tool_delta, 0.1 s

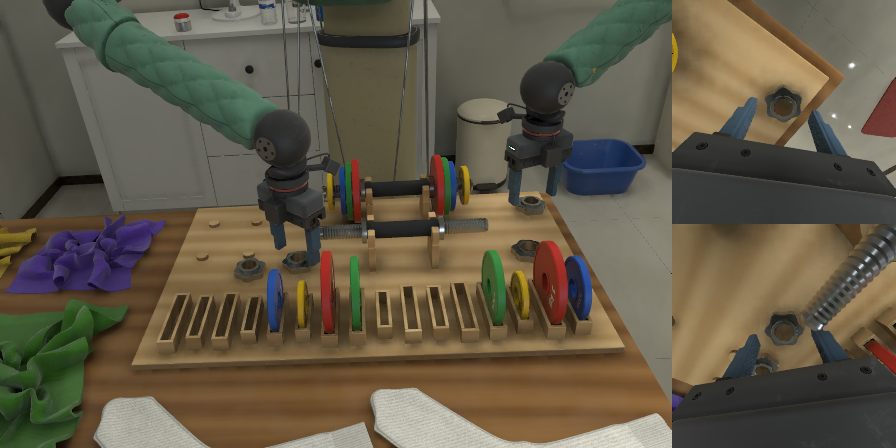R -108 567 818, 0 100 1, 76 0 -66, 71. L 335 567 959, 0 100 0, 95 0 32, 72. Camera 613, -4 54 84, 100 7 0

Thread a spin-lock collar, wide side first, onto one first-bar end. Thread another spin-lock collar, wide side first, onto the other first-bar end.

R499500515500500500500 L500500515500500500500
